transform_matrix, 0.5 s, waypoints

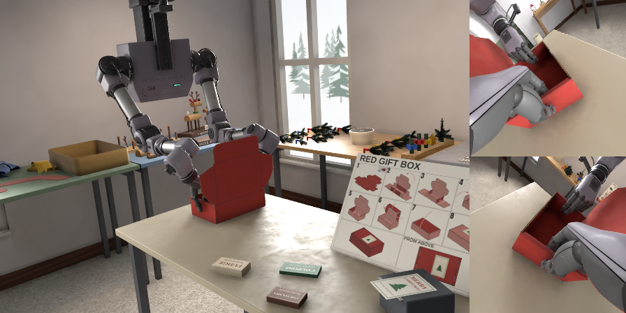R 528 -95 802, 1 -6 -100, -13 99 -6, 3, tips 15 39 124, 21 57 125, 5 57 124, -12 43 56, -28 40 50. L 492 131 801, 1 -5 -100, -15 99 -5, 4, tips 15 -35 123, 21 -53 125, 5 -54 125, -12 -43 56, -28 -40 51. Base. Camera 1971 -781 1366, -84 49 -23, 52 85 -9
right matrix: -0.991 -0.134 0.009 0.528 -0.134 0.989 -0.061 -0.095 -0.001 -0.062 -0.998 0.802; gripper: 0.003; thumb: 0.015 0.039 0.124; index: 0.021 0.057 0.125; middle: 0.005 0.057 0.124; ring: -0.012 0.043 0.056; little: -0.028 0.040 0.050
left matrix: -0.989 -0.145 0.012 0.492 -0.145 0.988 -0.054 0.131 -0.004 -0.055 -0.998 0.801; gripper: 0.004; thumb: 0.015 -0.035 0.123; index: 0.021 -0.053 0.125; middle: 0.005 -0.054 0.125; ring: -0.012 -0.043 0.056; little: -0.028 -0.040 0.051
base: 0.000 0.000 0.000

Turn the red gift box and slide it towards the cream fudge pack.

right matrix: -0.991 -0.134 0.007 0.527 -0.134 0.989 -0.068 -0.097 0.002 -0.068 -0.998 0.800; gripper: 0.000; thumb: 0.021 0.073 0.105; index: 0.020 0.043 0.120; middle: 0.005 0.046 0.120
left matrix: -0.989 -0.146 0.004 0.491 -0.146 0.988 -0.052 0.132 0.004 -0.052 -0.999 0.801; gripper: 0.000; thumb: 0.019 -0.065 0.109; index: 0.020 -0.039 0.118; middle: 0.005 -0.038 0.117
base: 0.001 -0.005 0.007
